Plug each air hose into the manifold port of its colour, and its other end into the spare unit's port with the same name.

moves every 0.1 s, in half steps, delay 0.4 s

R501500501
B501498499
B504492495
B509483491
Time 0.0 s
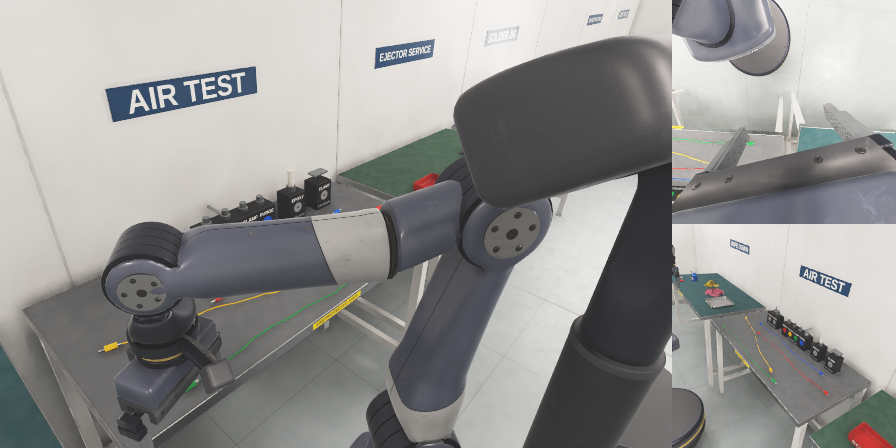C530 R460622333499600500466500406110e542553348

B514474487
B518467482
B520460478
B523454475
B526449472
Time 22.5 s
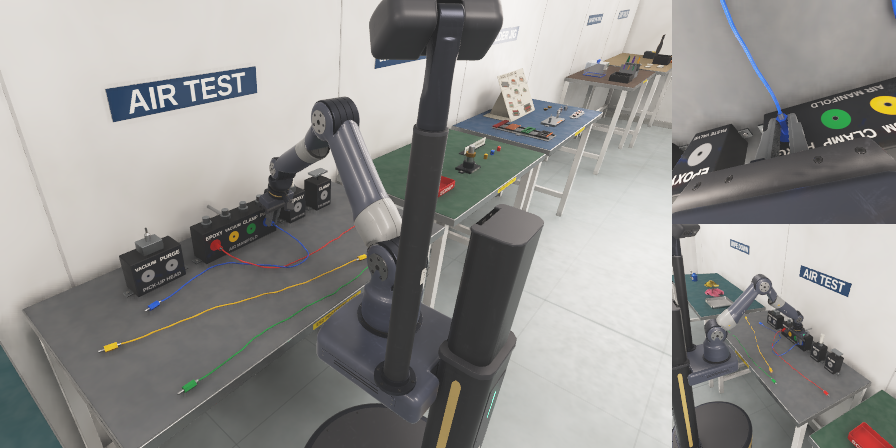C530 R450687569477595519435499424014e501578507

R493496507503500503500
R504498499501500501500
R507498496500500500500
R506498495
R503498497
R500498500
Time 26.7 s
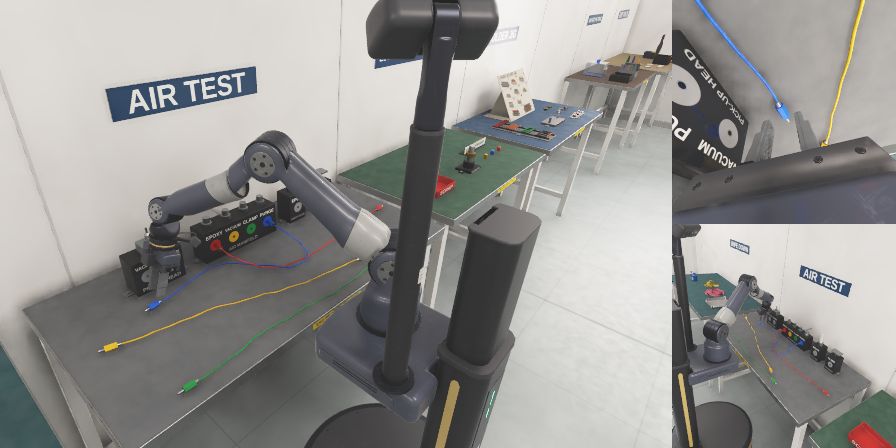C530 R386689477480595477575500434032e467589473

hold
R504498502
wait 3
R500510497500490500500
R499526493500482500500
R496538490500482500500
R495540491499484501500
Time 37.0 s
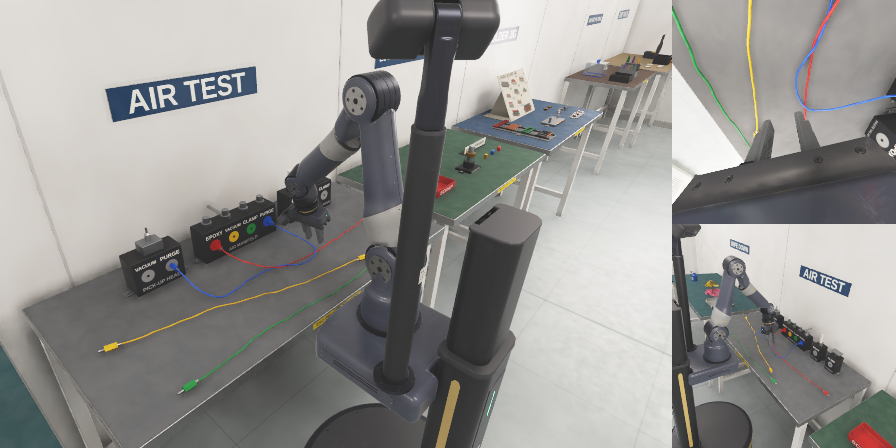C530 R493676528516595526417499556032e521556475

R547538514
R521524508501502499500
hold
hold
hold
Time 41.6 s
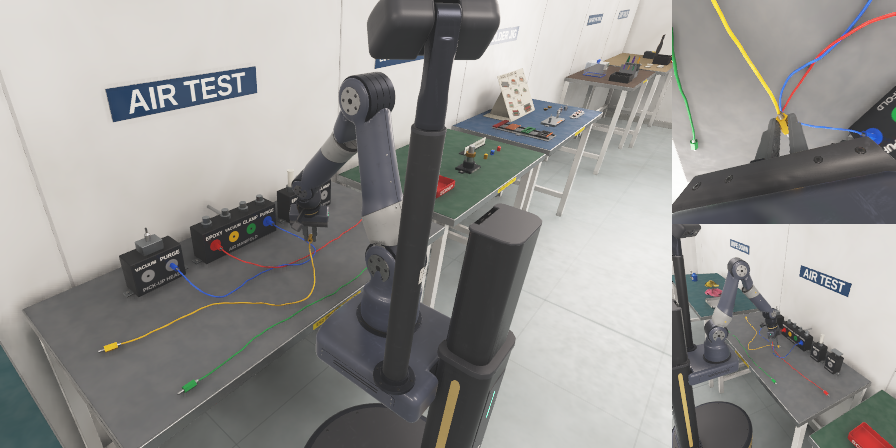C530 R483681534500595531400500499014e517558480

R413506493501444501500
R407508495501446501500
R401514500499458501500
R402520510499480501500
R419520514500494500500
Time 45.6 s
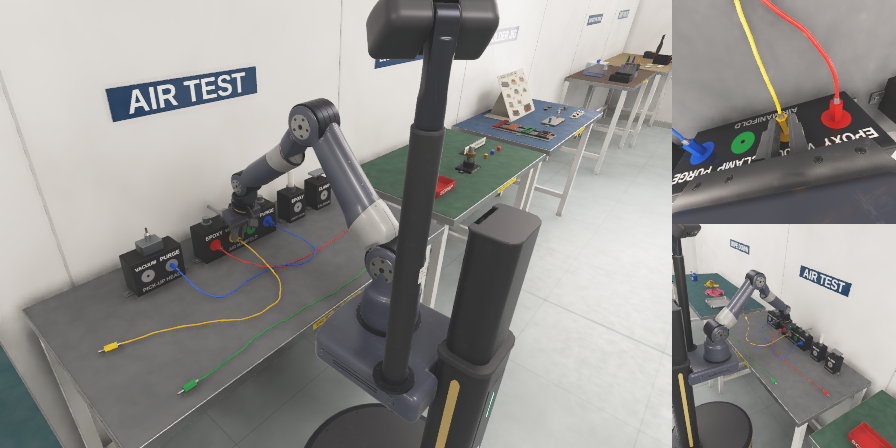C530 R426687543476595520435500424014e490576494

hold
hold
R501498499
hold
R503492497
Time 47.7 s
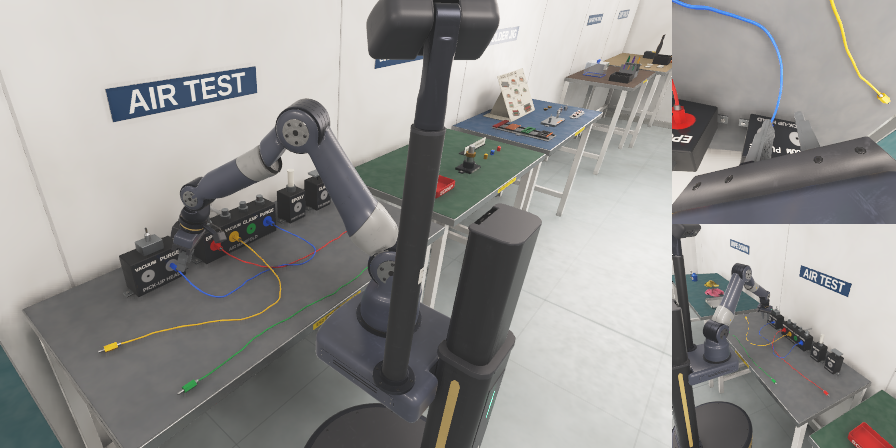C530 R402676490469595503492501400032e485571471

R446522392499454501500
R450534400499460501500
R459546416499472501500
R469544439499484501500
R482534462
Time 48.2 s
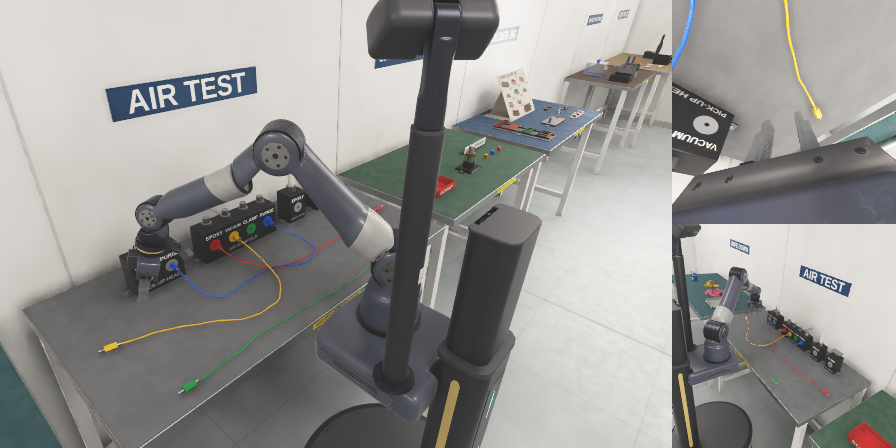C530 R384678456472595488539500408032e474579461

R494518484
R500508494
R503500500
hold
hold
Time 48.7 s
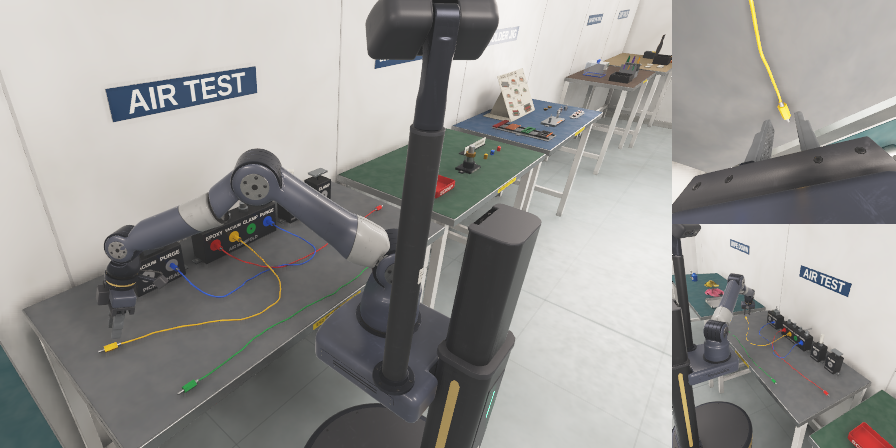C530 R375688439475595483556500417032e463592453

hold
hold
R504496502
hold
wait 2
R497510497500498500500
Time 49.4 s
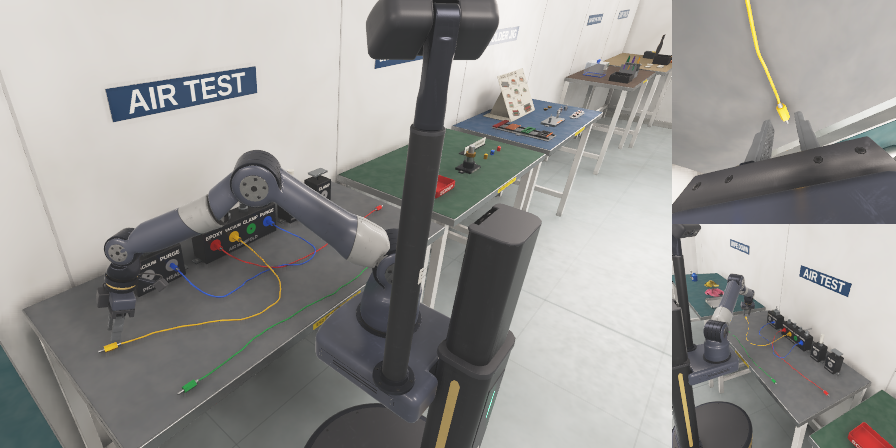C530 R375690438474595483555500417032e463593452

R493526495
R490538495500496500500
R490540495
R493528495
R497514497
hold
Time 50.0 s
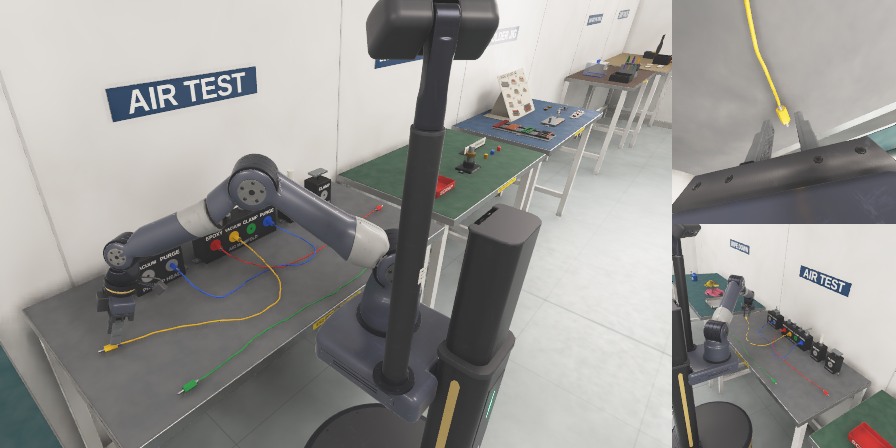C530 R374693438475595482556500417032e462595452

hold
R503498500
hold
R503498500500498500468
hold
R501498501
hold
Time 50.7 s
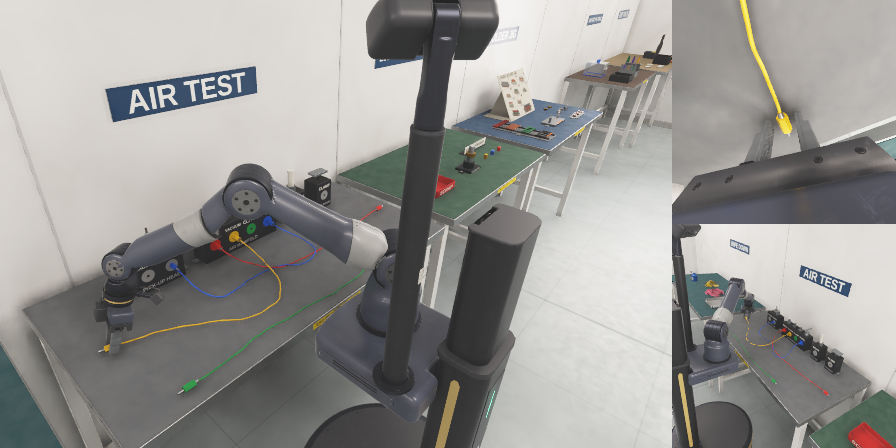C530 R372699437475595482557500418032e459600451

hold
hold
R503496500
R504484504
R505468509500504500500
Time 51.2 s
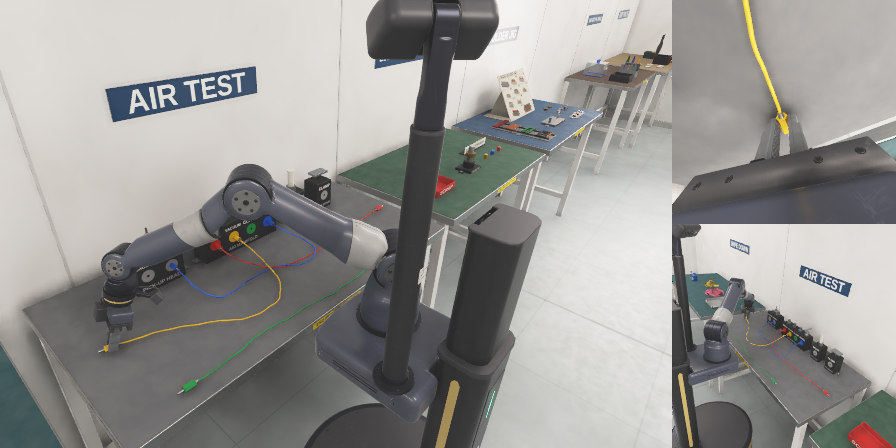C530 R372699437475595482558500419014e459601452

R508454517500518500500
R510448526500532500500
R515450535501544501500
R519456539500554500500
R523468544500556500500
R527478548501554499500
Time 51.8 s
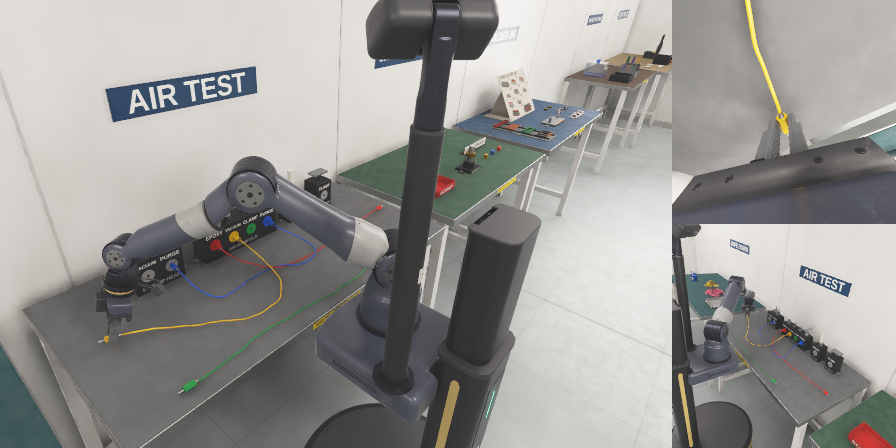C530 R373692440473595484550500414014e461596452

R530486551501556499500
R530492551500556500500
R530500554500556500500
R528502555501556501500
R522504558500556500500
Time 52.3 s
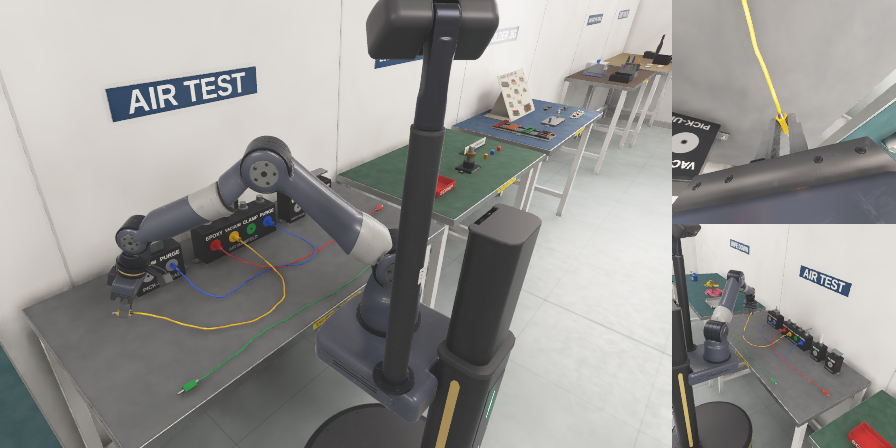C530 R378683451469595499503500400014e468586454

R517504558500556500500
R508510563501548499500
R499514565501536499500
R492512553500520500500
R488508535
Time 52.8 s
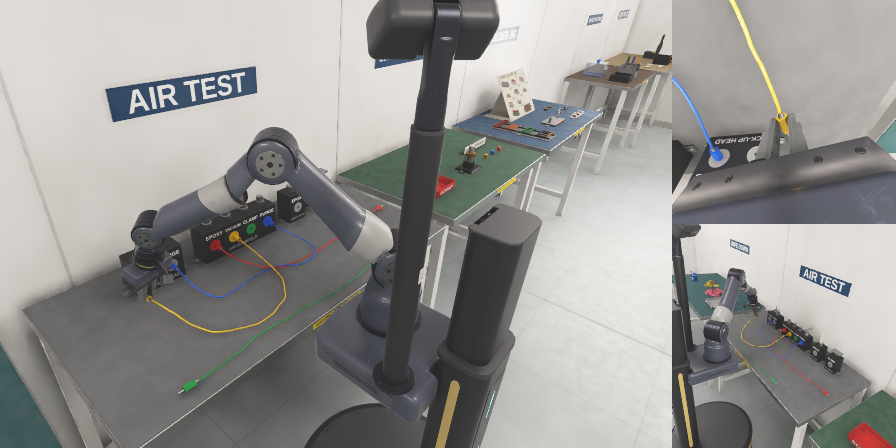C530 R385684466473595514452499412014e471582457

R493504517
hold
hold
hold
hold
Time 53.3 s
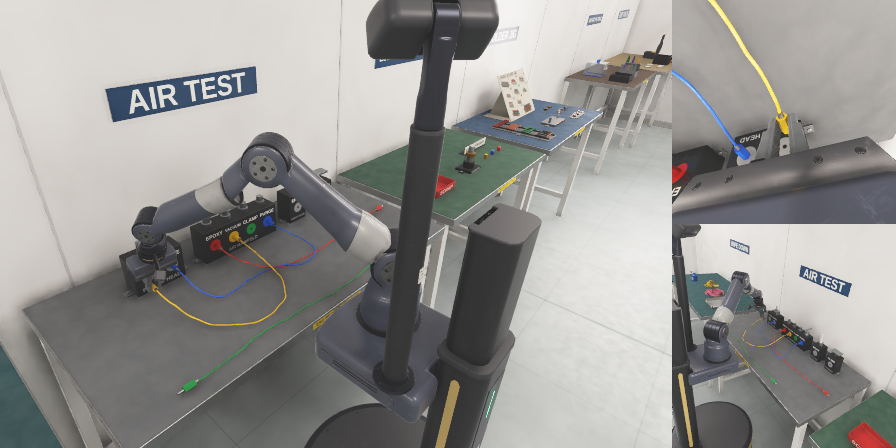C530 R383687479477595520434500425014e468587462

hold
R501498499
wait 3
R504498510
R503498519500502500500
R502498523
R499498520
R498498518
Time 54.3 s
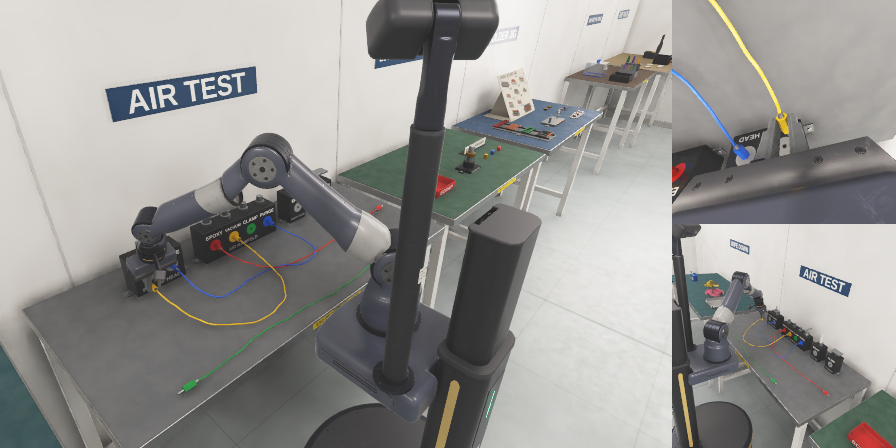C530 R383687479477595520434500425014e467587462

R495498515
R492496512
R491496511501502501500
R489498512
R488498514503500503500
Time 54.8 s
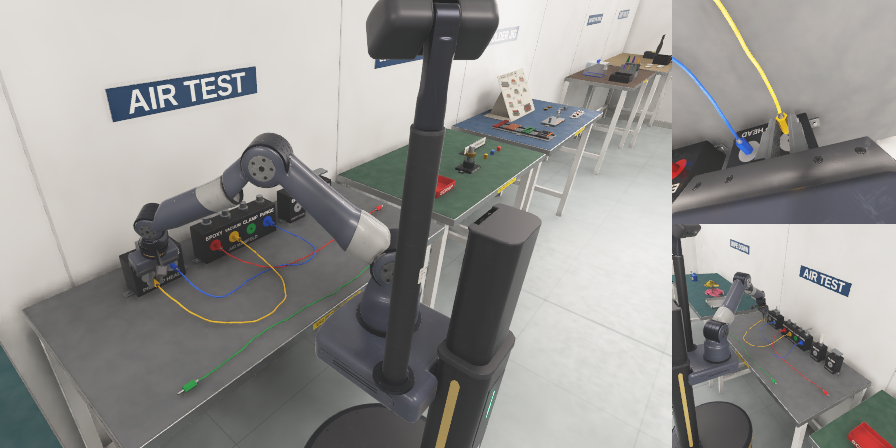C530 R383687484477595520433500425014e467588464

R486496515
R483496518501500504500
R482496519503500506500
R479496522
R478496523507500507500
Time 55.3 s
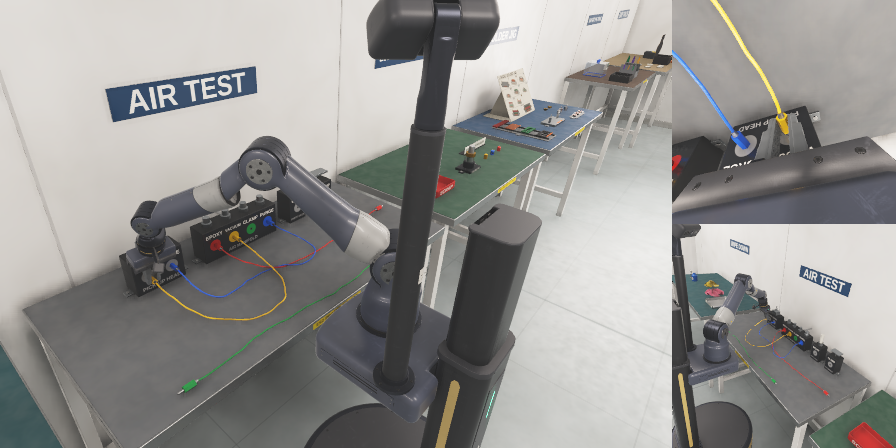C530 R380687487477595521433500426014e465590466

R481496520
hold
hold
R494496508501500504500
R506496497499500501500
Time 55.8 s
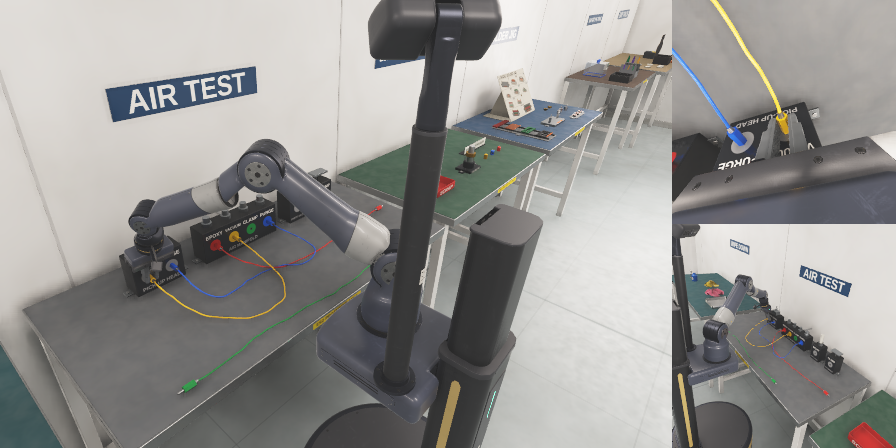C530 R378687489477595521433501426014e464592466

R507496496
R509496498
R506496500
R503496503
hold
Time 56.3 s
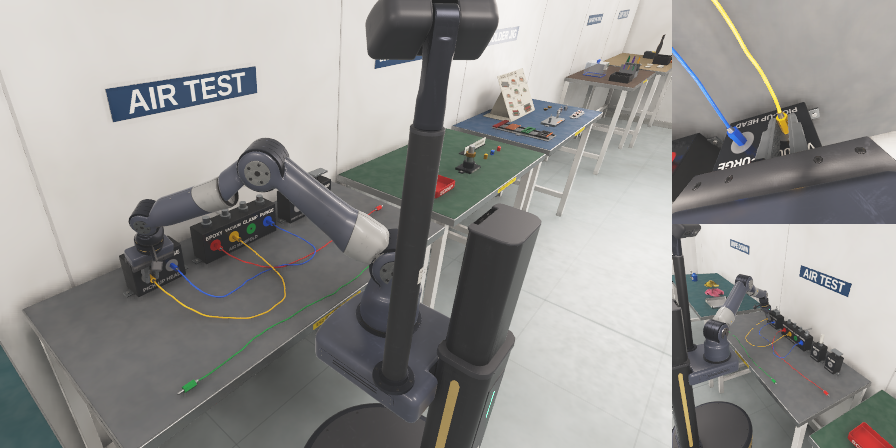C530 R378687489477595521433500426014e465591466

hold
R504496502500502500518
hold
hold
hold
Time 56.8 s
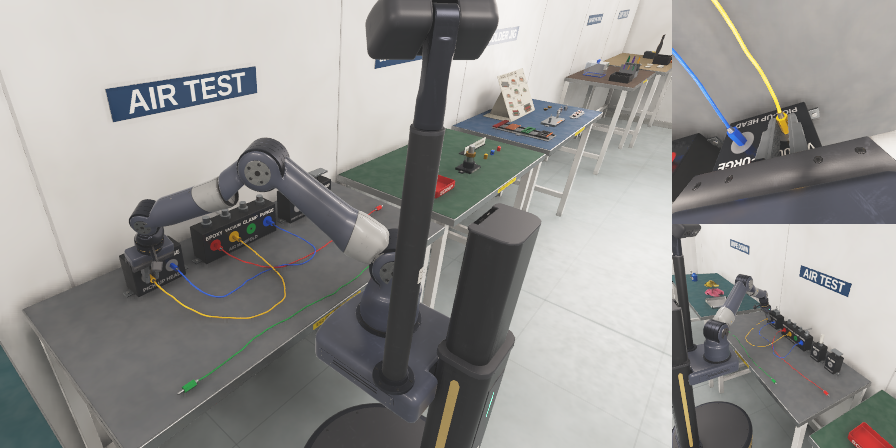C530 R378687489477595521433500426014e465591466

R501498499
R509492492
R521482481500498500500
R542470463500492500500
R557462446500484500500
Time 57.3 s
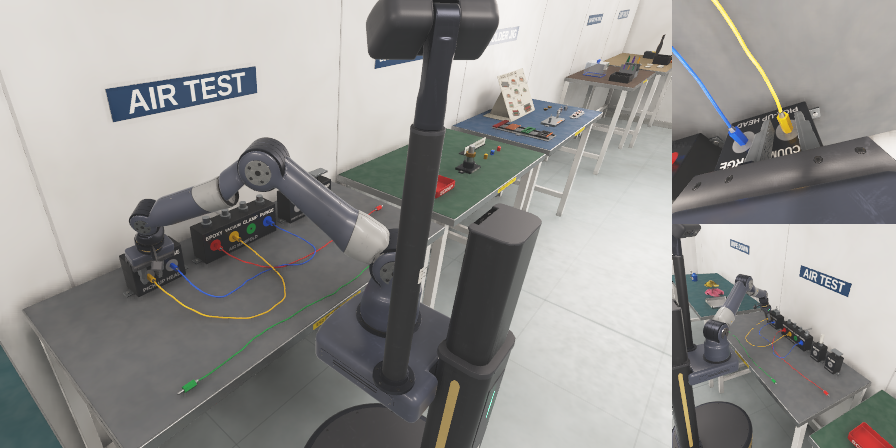C530 R378687489477595521433500426032e465591466

R559462437499470501500
R556470431499456501500
R555478426500448500500
R551484425500446500500
R548488422499446499500
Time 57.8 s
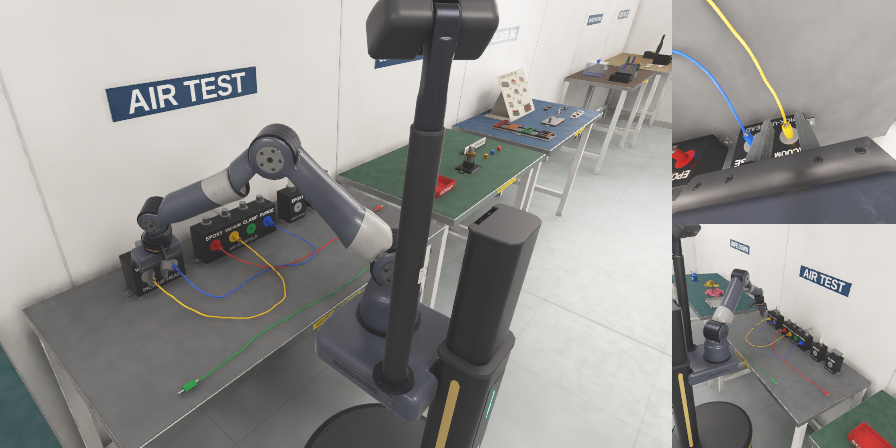C530 R386681481476595520437500422032e472582463

R548492422499446499500
R547496423500448500500
R547498420500448500500
R545500419499448499500
R547502420499446499500
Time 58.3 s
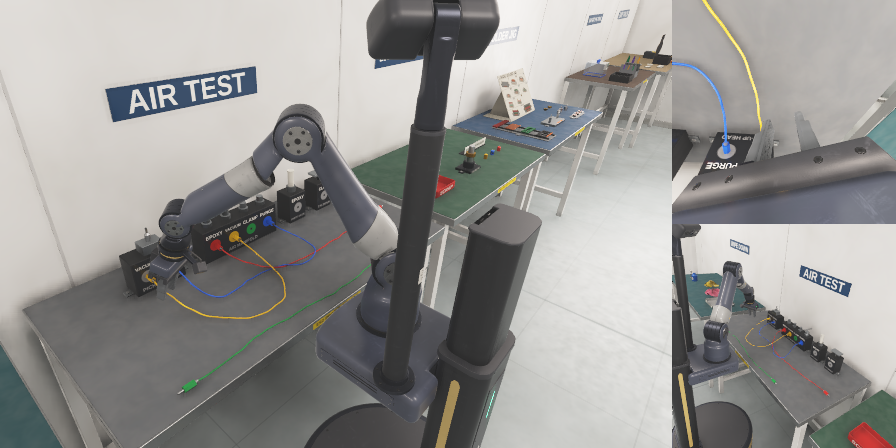C530 R401676459469595505484500401032e485570457

R547508423500448500500
R545512422499446501500
R545518424497448500500
R546526426499448499500
R546536432500456500500
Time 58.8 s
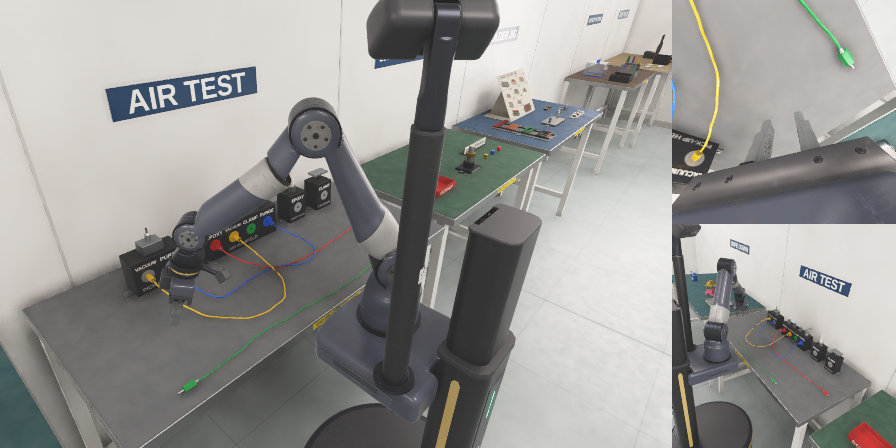C530 R412676439471595492529500404032e492565451

R540542440500466500500
R529538458500480500500
R518528478
R510514491
hold
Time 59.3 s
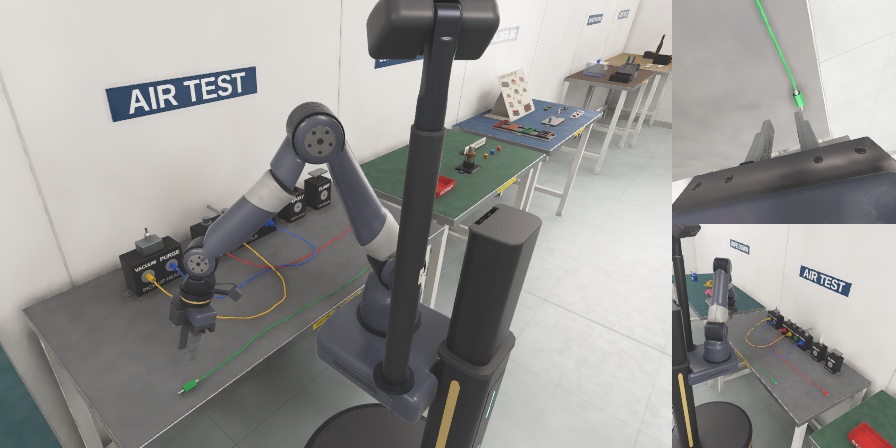C530 R426684417478595478572501430032e493566445

hold
hold
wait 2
R500498503
hold
R500500503
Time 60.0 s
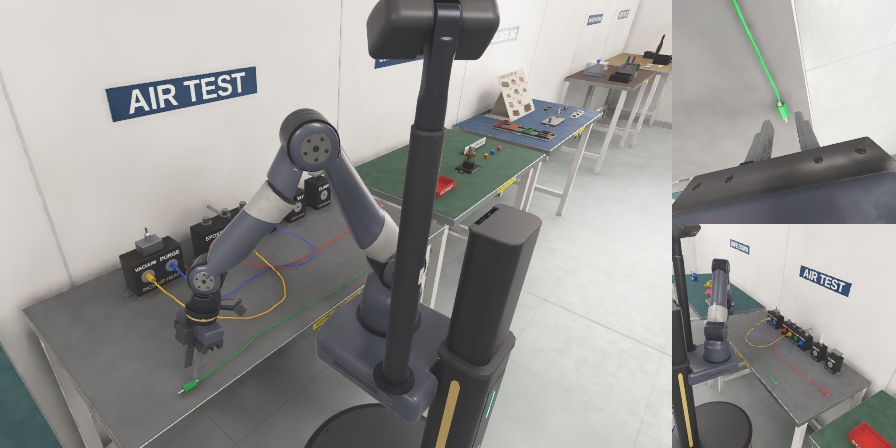C530 R429689412479595477575501434032e490568441

hold
hold
R500512497
R497528494
R495540494
R495542494
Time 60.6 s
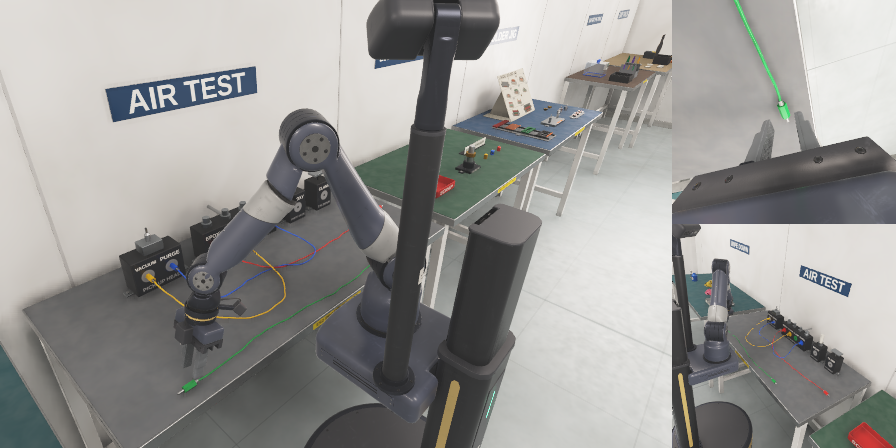C530 R429689412479595477575500434032e490568441

R496530496
R500514497499498501500
R501504499
R501500501500500500500
hold
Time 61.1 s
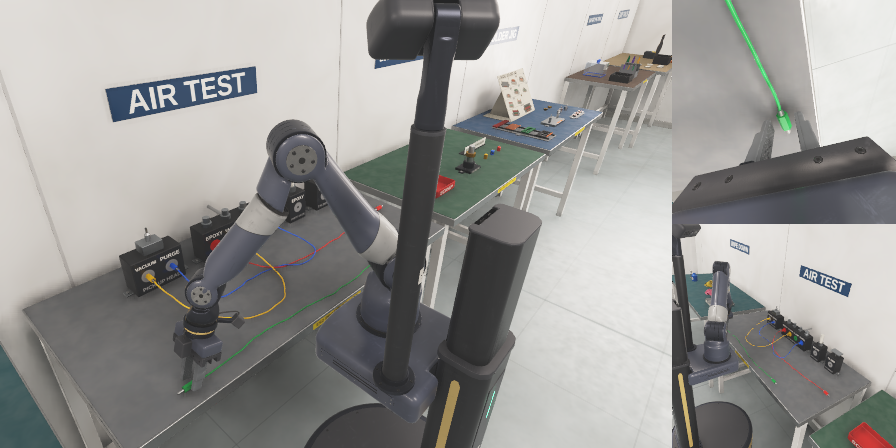C530 R427697411480595477575500434032e484572439

hold
R501498501500500500468
hold
hold
hold
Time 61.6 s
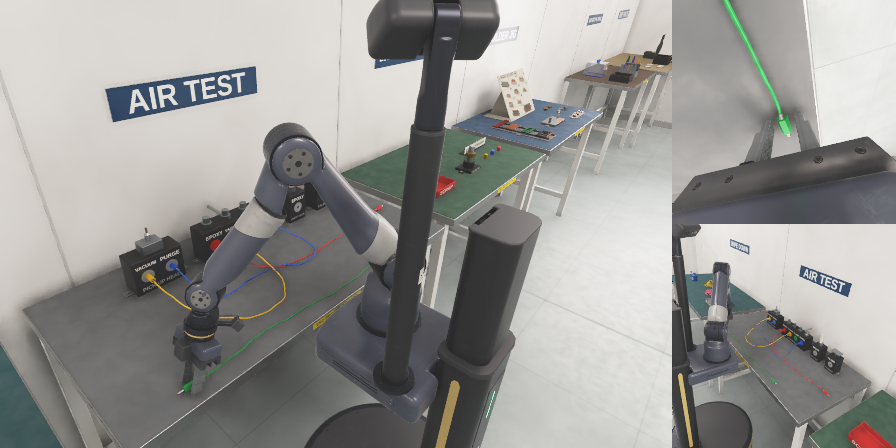C530 R427699411479595477576500435032e483574438

hold
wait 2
R503486503
R504468510
R506444527500504500500
R509428546500512500500
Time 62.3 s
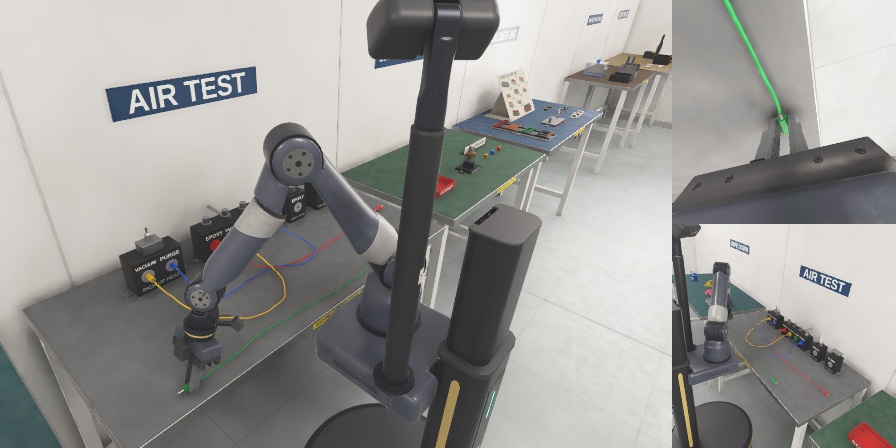C530 R427699411480595477576500435014e483574438

R519430575500524500500
R529446601500536500500
R534468615500540500500
R535486622501544499500
R534496625501546499500
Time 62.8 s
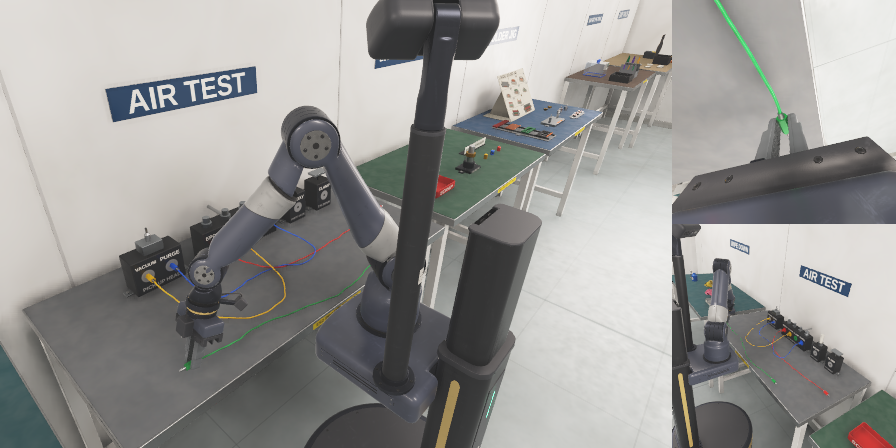C530 R428688416478595478573500432014e491567443

R536500624500546500500
R539502627500546500500
R539502627501546499500
R539502624501546499500
R539502624503544500500
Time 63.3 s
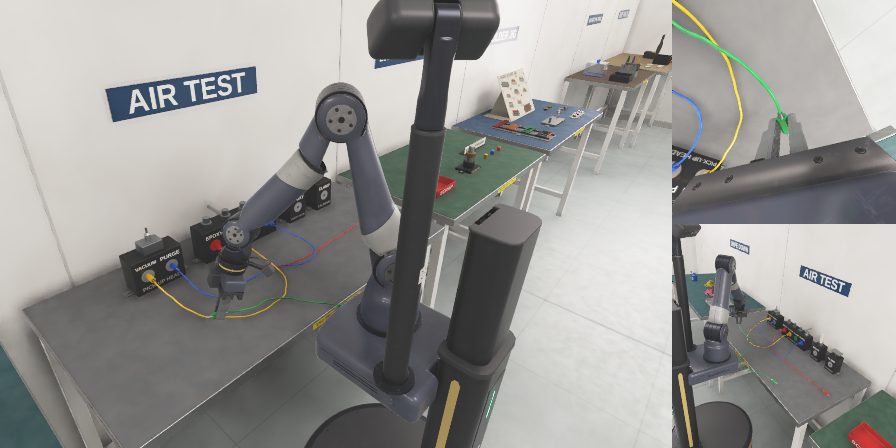C530 R437681450471595488538500408014e504559456

R539502627503544500500
R540502628501546499500
R539504627501546499500
R537504628501546499500
R527506629501546499500
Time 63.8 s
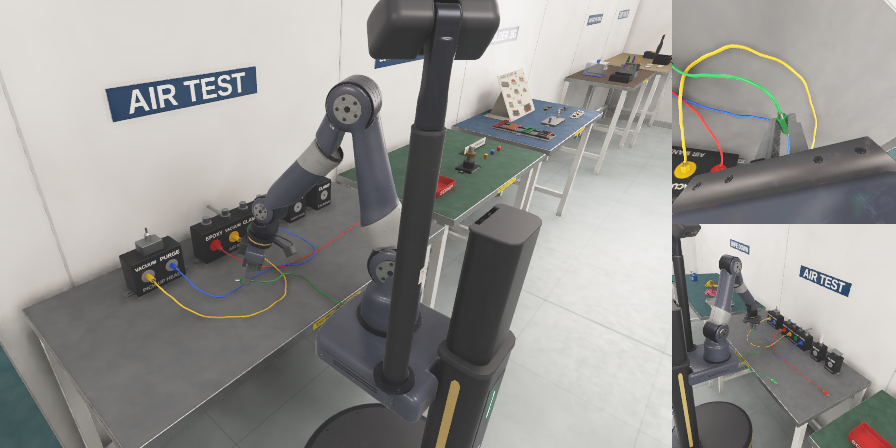C530 R448681484469595501497500400014e511557466

R514510630501546499500
R492514626500544500500
R468518620501540501500
R449520599503528500500
R442520579503514500500
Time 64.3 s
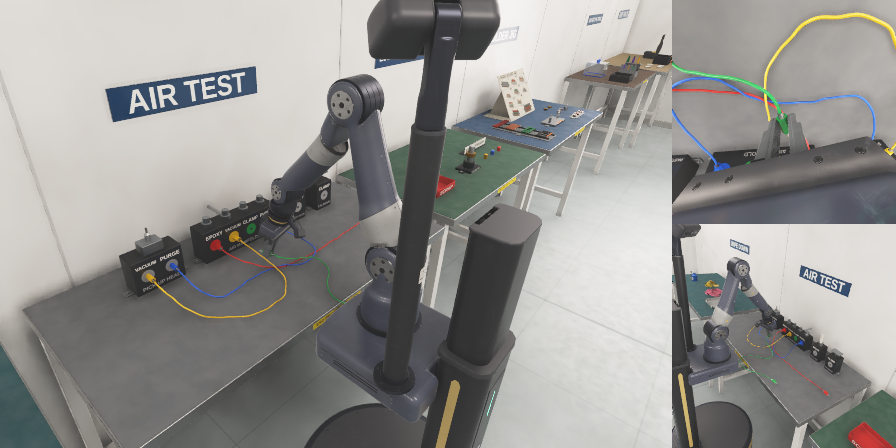C530 R456682517473595513455500410014e512559477

R453516553
R471510531500502500500
R486504515
hold
hold
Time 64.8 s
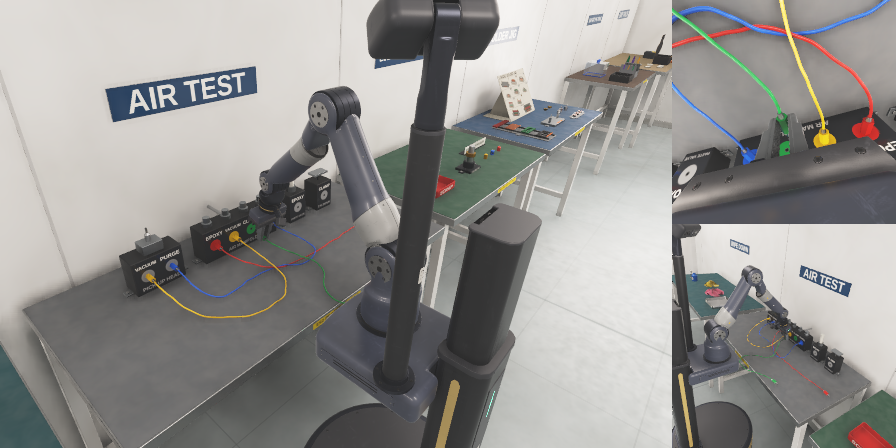C530 R446686544477595520434500425014e501568492

hold
R501498499
hold
R503498497
hold
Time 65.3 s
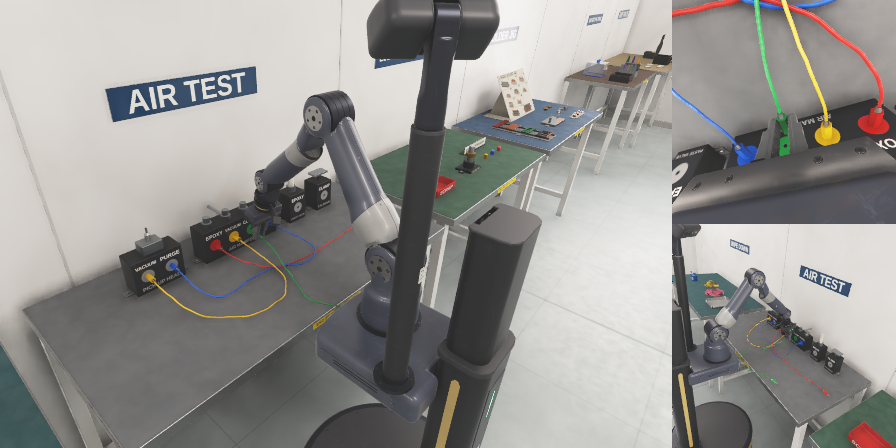C530 R443687547477595520434500425014e498571495

hold
R501498499
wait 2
R502500509
R500500518
R499500520
R498498518
R495498515
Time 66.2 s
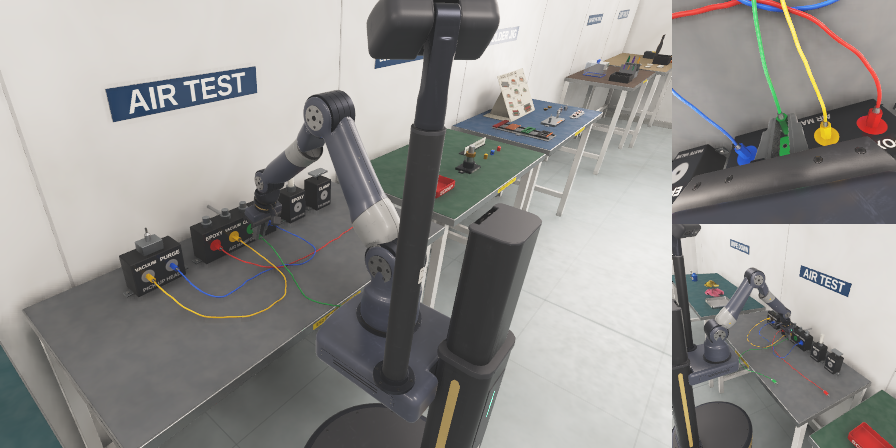C530 R443687547477595520434500425014e498571495

R494498514
R492500512
R491498511
R488498511501500501500
R488498511503500503500
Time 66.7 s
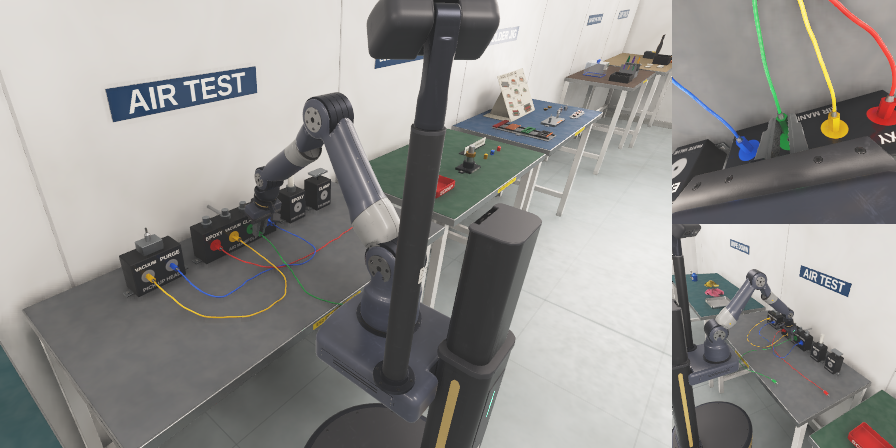C530 R442687552477595520434500425014e497573498

R484498515504500504500
R481498517
R479496519504500504500
R476496521505500506500
R473496524507500507500
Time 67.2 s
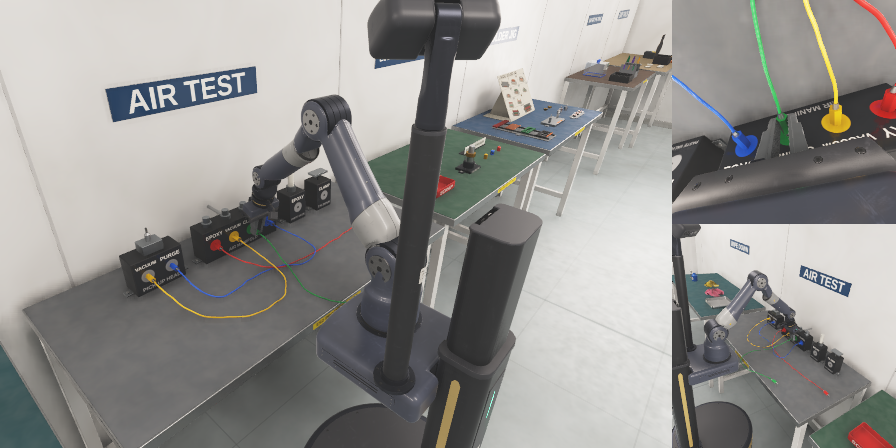C530 R440687554477595520434500425014e496575499

R473496524
hold
R479496519
hold
hold
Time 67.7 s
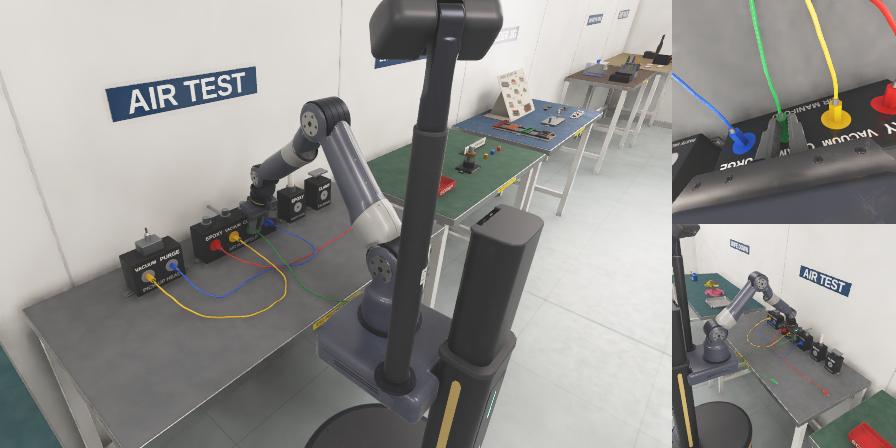C530 R438687556477595520434500425014e495576500

R491496508504502504500
R503496497501502501500
R506496495
R506496495500500500500
R503496497
R500496500
hold
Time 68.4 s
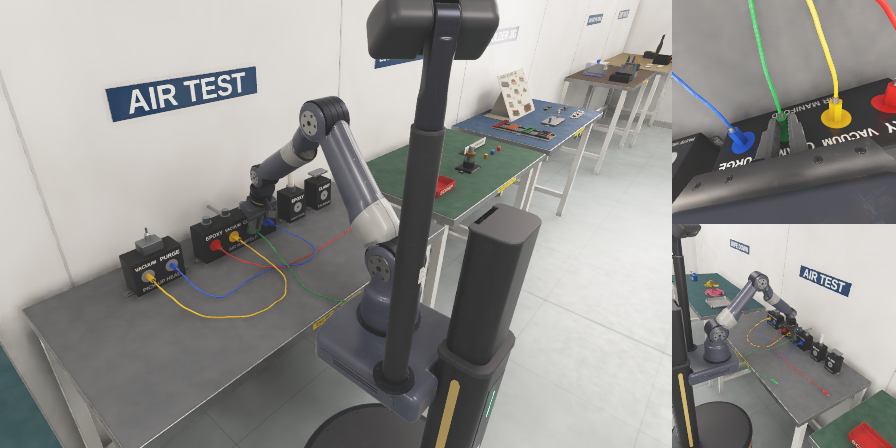C530 R438687556477595521434500425014e495576500

hold
hold
R500498500501500501518
hold
R501498499
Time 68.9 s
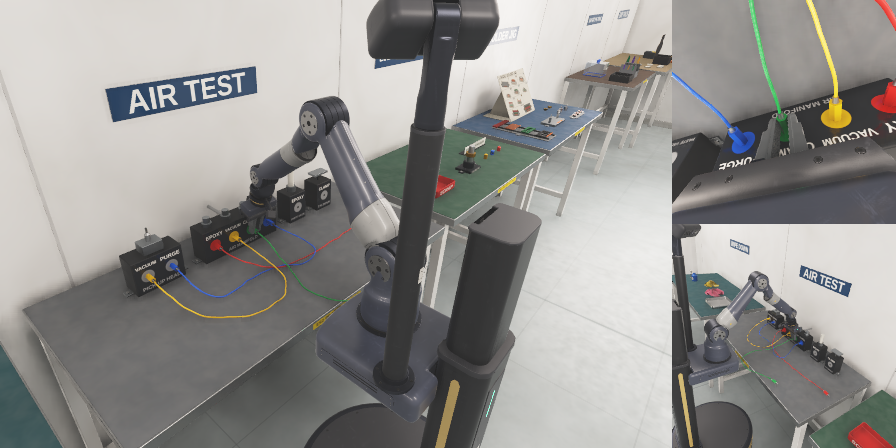C530 R438687556477595520434500425014e495576500

hold
hold
hold
R504492496
R510478493
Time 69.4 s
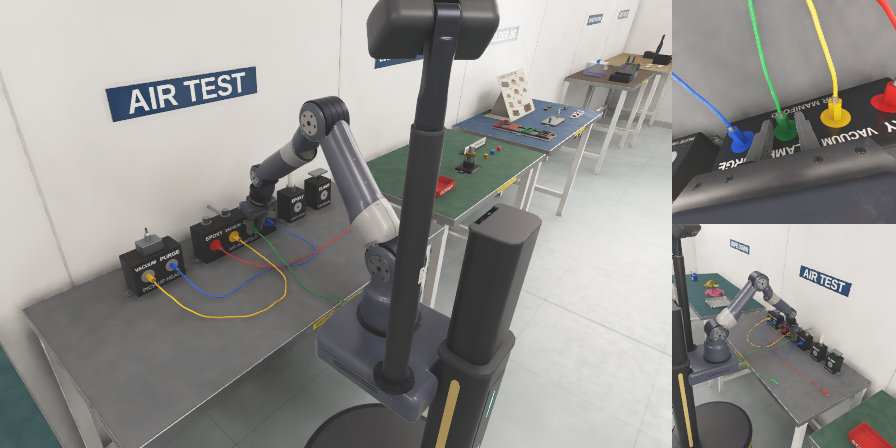C530 R438687556477595521434500425032e495576500

R528462499500502500500
R558452510500508500500
R585454531499520501500
R605468554499534501500
R614486570499546499500
R616496576500552497500
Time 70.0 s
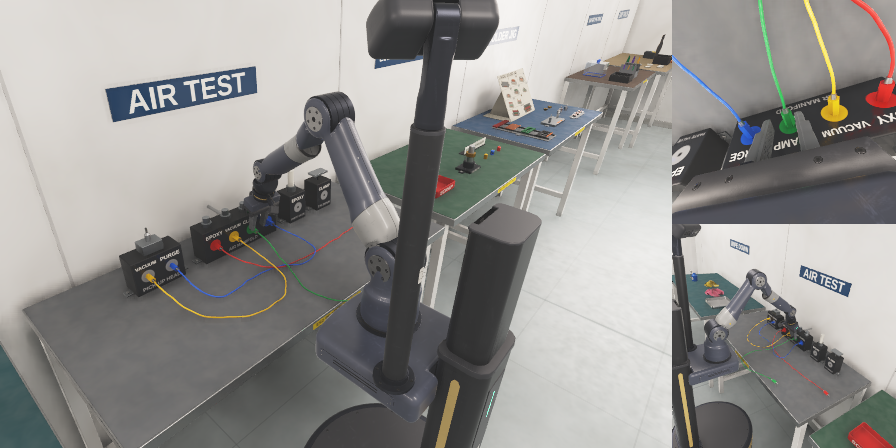C530 R442681556477595521433500426032e498573498

R615498577501554499500
R616500578501556499500
R615500577500556500500
R615500577500556500500
R616500576501556499500
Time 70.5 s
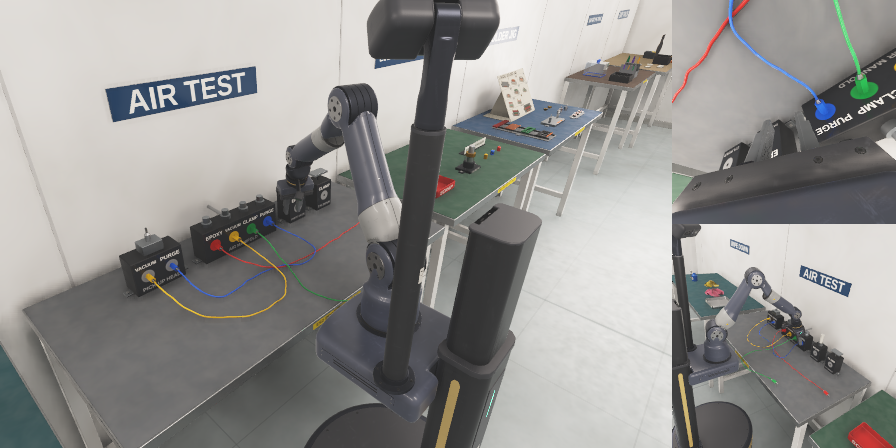C530 R471676572486595528410500457032e511568500

R614500573500554497500
R615502574500554497500
R615504574501554499500
R614512573501554499500
R614522570501554499500
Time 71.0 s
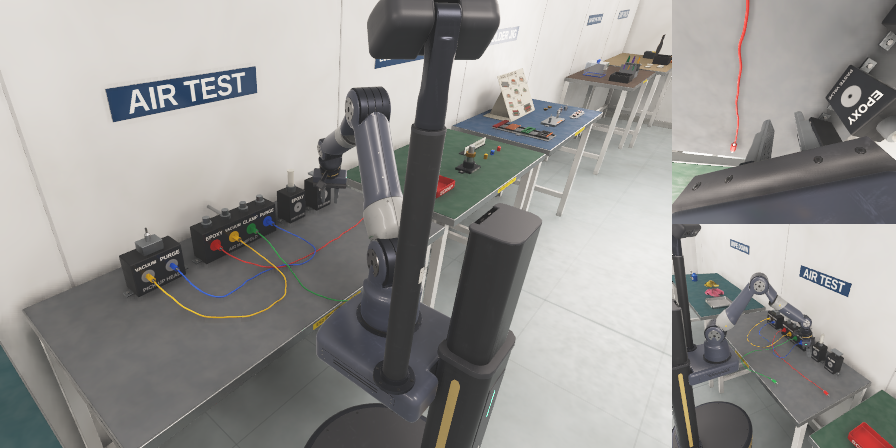C530 R502676593502595531400499508032e521571509

R604536562500548500500
R587546551500532500500
R562546539501518499500
R539538522501508499500
R517520509
